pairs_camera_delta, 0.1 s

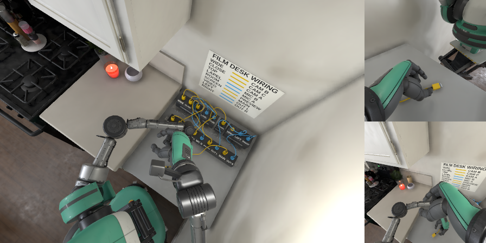R -71 56 532, -67 -1 74, 41 -84 36, 10, tips 15 29 124, 15 65 126, 6 43 74, -10 40 66, -22 39 59. L -53 220 950, -62 50 60, -44 -86 27, 16, tips 15 -25 125, 15 -69 125, 6 -43 74, -10 -40 66, -22 -39 59. Base. Camera 1028, 8 -35 -93

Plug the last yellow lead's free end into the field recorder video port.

R: position x=+0 y=+0 z=+0 thumb thumb_x=+0 thumb_y=+0 thumb_z=+0 index index_x=+0 index_y=+0 index_z=+0 middle middle_x=+0 middle_y=+0 middle_z=+0 ring ring_x=+0 ring_y=+0 ring_z=+0 little little_x=+1 little_y=+0 little_z=-1 | L: position x=-5 y=+5 z=+9 rotation rx=-2.9 ry=-3.1 rz=+2.5 grip=-1 thumb thumb_x=+0 thumb_y=+1 thumb_z=+0 index index_x=+0 index_y=+0 index_z=+0 middle middle_x=+0 middle_y=+0 middle_z=+0 ring ring_x=+0 ring_y=+0 ring_z=+0 little little_x=+0 little_y=+1 little_z=+0 | base forward=+0 left=+0 turn_left=+0.0
